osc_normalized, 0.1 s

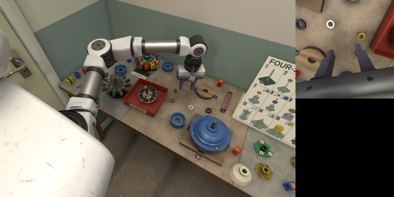R 762 -133 912, -1 0 -100, -57 82 1, 44. Base. Camera 199 -266 1499, 54 34 -77, 53 -85 -1

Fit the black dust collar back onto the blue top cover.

[0.017, -0.151, -0.002, -0.001, -0.005, -0.161, 0.20, 0.000, 0.000, 0.000]
